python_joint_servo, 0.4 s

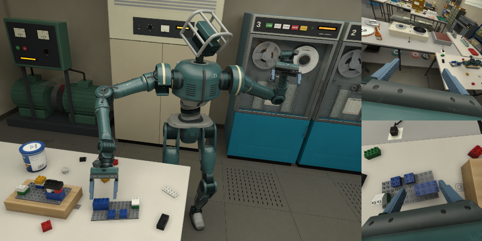R joints 55 73 -83 81 -117 26 29, 539 -511 66, 62 -6 -78, -9 -100 0, 84. L joints 3 68 63 129 -74 90 10, 330 356 513, 80 -42 -43, -45 -89 3, 110. Torso joints 453. Base. Camera 1333 -388 818, -87 20 -44, 19 98 7
right.servo_j([0.968, 1.267, -1.447, 1.405, -2.035, 0.462, 0.513])
right.gripper.move(0.084)
left.servo_j([0.048, 1.193, 1.092, 2.249, -1.291, 1.563, 0.176])
left.gripper.move(0.110)
torso.move(0.453)
base.move(0.000, 0.000, 0.000)

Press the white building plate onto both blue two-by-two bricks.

right.servo_j([0.957, 1.241, -1.397, 1.746, -2.520, 0.844, 1.203])
left.servo_j([0.049, 1.197, 1.092, 2.247, -1.290, 1.563, 0.177])
torso.move(0.452)
